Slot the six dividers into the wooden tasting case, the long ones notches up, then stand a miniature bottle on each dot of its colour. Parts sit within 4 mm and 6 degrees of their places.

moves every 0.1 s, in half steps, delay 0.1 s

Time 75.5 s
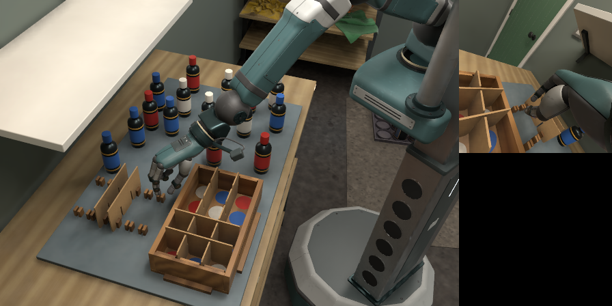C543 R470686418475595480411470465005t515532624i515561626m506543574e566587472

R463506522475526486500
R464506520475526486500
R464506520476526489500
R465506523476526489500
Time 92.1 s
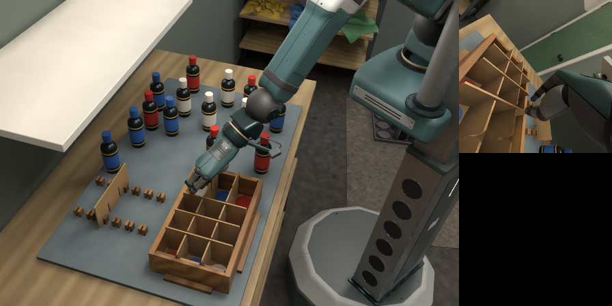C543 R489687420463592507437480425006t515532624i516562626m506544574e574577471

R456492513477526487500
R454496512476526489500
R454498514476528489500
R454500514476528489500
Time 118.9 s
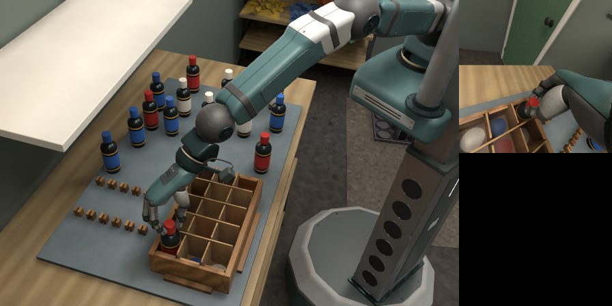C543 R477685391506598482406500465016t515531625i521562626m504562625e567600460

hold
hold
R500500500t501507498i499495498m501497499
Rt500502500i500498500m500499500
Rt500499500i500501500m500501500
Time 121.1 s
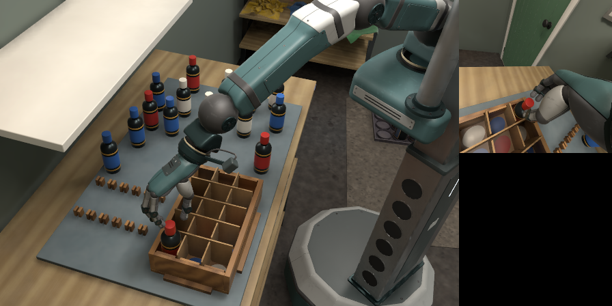C543 R479678394506598482406500466032t515523625i521570626m504570626e568595461

R557478584500506500500
R562488588501506498500
R562492588501508498500
R562496588501508498500
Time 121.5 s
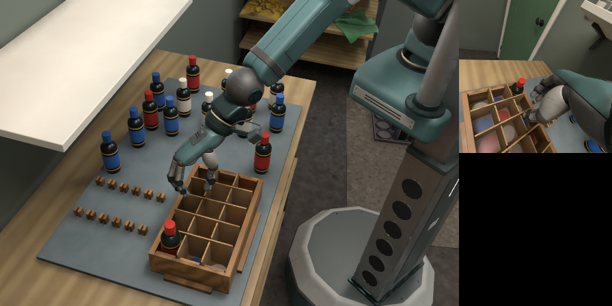C543 R491674411505598481404499471032t515523625i521570626m504570626e576575470

R562500588501508498500
R562504590501510498500
R562506590501510498500
R562506590501510498500
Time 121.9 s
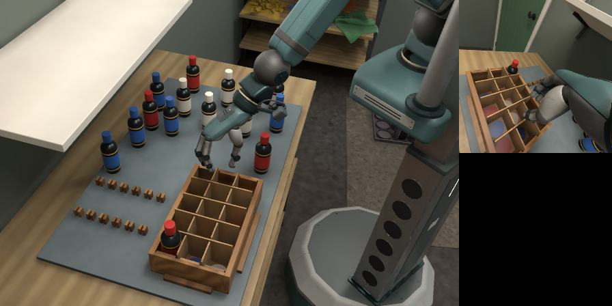C543 R503674427504598480403499476032t515523625i521570626m504570626e583563478

R562506590501510498500
R562504590501512498500
R560504588500512500500
R560506588500514500500
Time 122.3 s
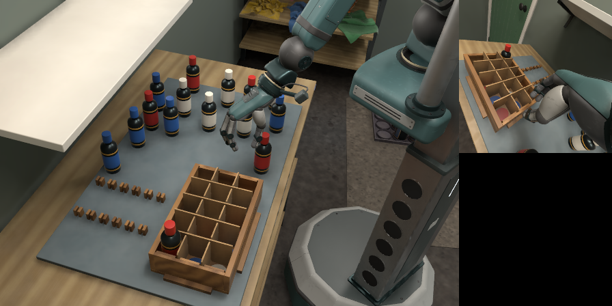C543 R516675445503598480401500484032t515523625i521570626m504570626e591555486

R557506584501514498500
R547504572501512498500
R535504554501508498500
R518508531501506498500
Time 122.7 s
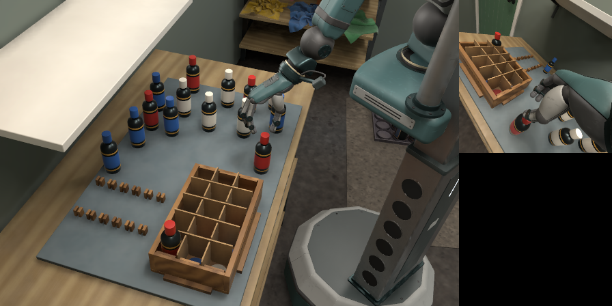C543 R529676463501598479400499494032t515523625i521570626m504570626e598550493

R506510513
R499508502
hold
R500500500
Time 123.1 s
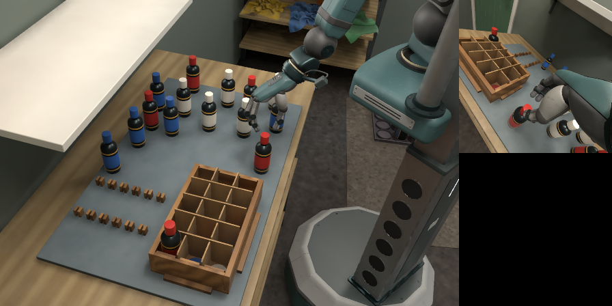C543 R530678466501598479400500496032t515523625i521570626m504570626e598549494

hold
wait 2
R500510500
R499520502t500506500i500494500m500494500
R499530502
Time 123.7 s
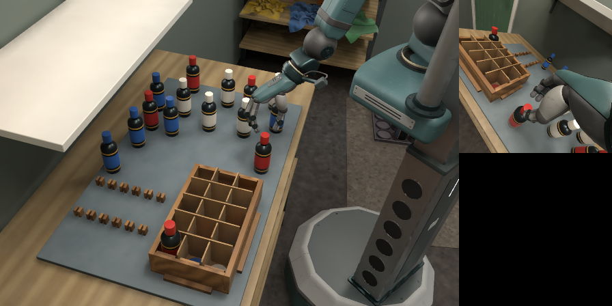C543 R530679466501598479400500496032t515523625i521570626m504570626e597550494

R500534500t500506500i500493500m500494500
R502532501t500506500i500493500m500494500
R500524500t500505500i500494500m500494500
R500514500t500500499i500499499m500494499
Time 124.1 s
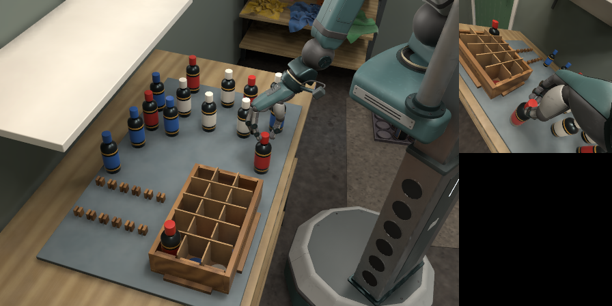C543 R530686466501598479400500496018t515530625i521562626m504563626e591553492

Rt500505498i500496498m500499499
Rt500510497i499494498m500499499
Rt500512497
Rt500509498
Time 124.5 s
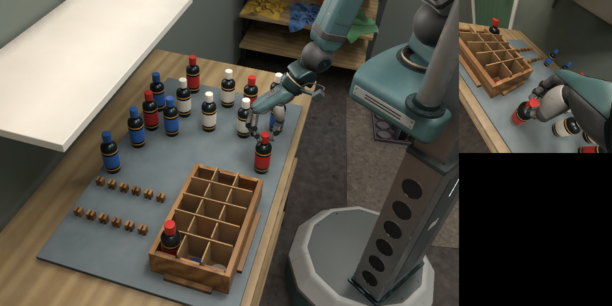C543 R530687466501598479400500496016t516530624i521561626m504561625e589554492

Rt500509498m501497499
hold
Ri500494498
hold
hold
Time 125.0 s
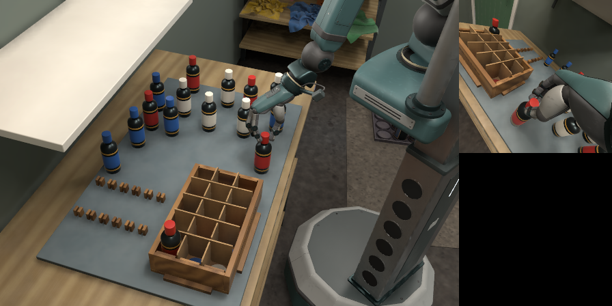C543 R530687466501598479400500496016t515530625i521560626m504562626e590554492

R500484500
R500464500
R496436494500498500500
R491416484500496500500
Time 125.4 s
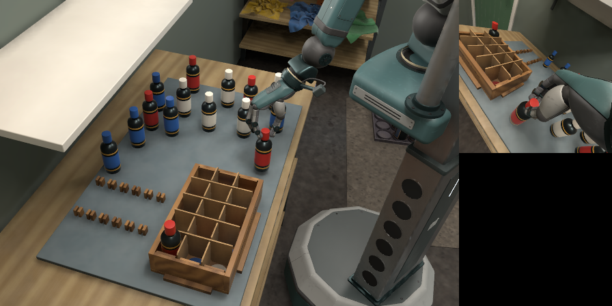C543 R530682466501598479400500496016t515530625i522560626m504562626e593552493

R478412462500492500500
R467422440500488500500
R456440421500486500500
R450458408500486500500
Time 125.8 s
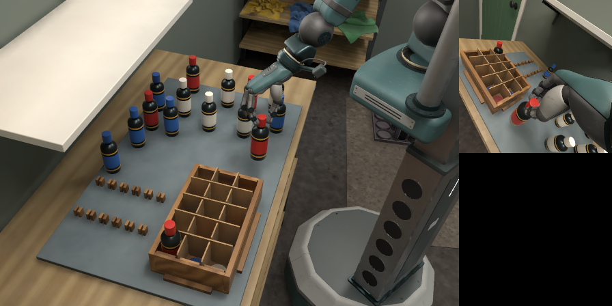C543 R525665457502598480401500489016t515530625i522560626m504562626e604547495

R448476403500486500500t502510498
R446486400499486502500
R447494398499488502500
R447498398497488501500
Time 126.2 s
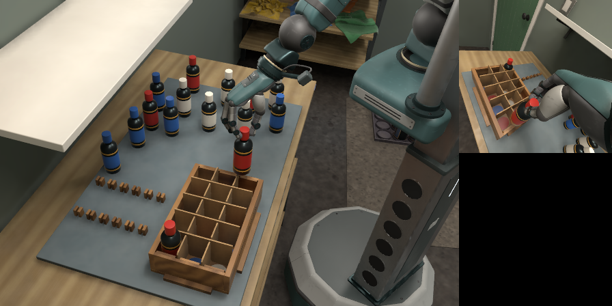C543 R515661439504598480402500480016t515530625i522560626m504562626e598550488

R449500399497490501500
R446500400499490502500
R446498402499490502500
R449500405499490502500
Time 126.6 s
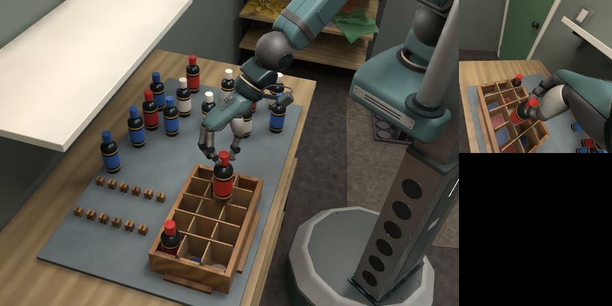C543 R502660416506598481404500471016t516530625i522561626m504562626e589559478

R458500420
R468500438497496501500
R480502464
R491504484500498500500
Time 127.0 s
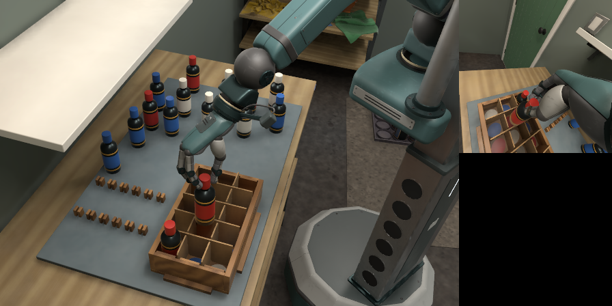C543 R494660401507598480406500467016t516530625i522561626m504562626e581569470

R498502495
R501500498
hold
hold
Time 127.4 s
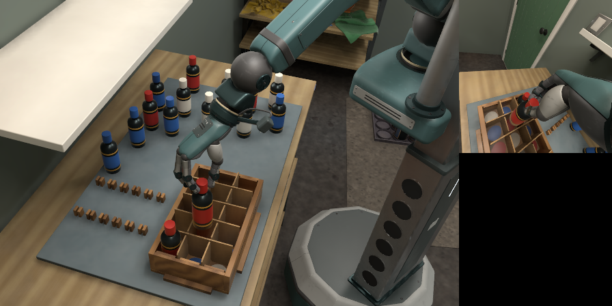C543 R493661400507598481406501466016t516530625i522561626m504562626e580572468

hold
hold
hold
R500508500501498503500
R501520498504494501500
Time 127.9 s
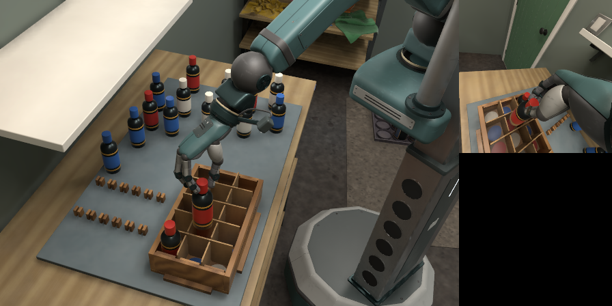C543 R493661400507598481406500466016t516530625i522561626m504562626e580572468

R501540498
R501554498
R502564501
R501562503
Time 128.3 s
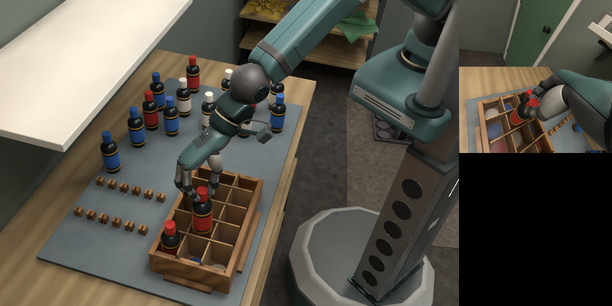C543 R493669399507598483407501464016t516530625i522561626m504562626e578575467

R501556503
R501546503
R500532500
R500524500
